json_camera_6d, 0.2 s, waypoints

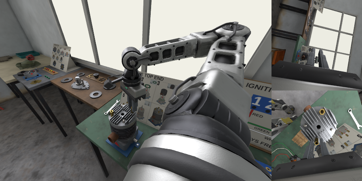R -14 71 446, 0 82 57, -56 -47 68, 21. L -516 312 89, 16 -56 82, 0 -83 -56, 13. Base. Head -60 34. Camera 527, 0 -82 -57
{"right": {"position": [-0.014, 0.071, 0.446], "rotation": [-0.831, 0.314, -0.459, -0.556, -0.471, 0.685], "gripper": 0.021}, "left": {"position": [-0.516, 0.312, 0.089], "rotation": [-0.988, -0.091, 0.127, 0.004, -0.826, -0.564], "gripper": 0.013}, "base": [0.000, 0.000, 0.000], "head": [-1.051, 0.601]}

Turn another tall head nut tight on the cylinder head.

{"right": {"position": [-0.014, 0.071, 0.446], "rotation": [-0.480, 0.496, -0.724, -0.877, -0.272, 0.396], "gripper": 0.021}, "left": {"position": [-0.516, 0.312, 0.089], "rotation": [-0.988, -0.091, 0.127, 0.004, -0.826, -0.564], "gripper": 0.013}, "base": [0.000, 0.000, 0.000], "head": [-1.049, 0.601]}
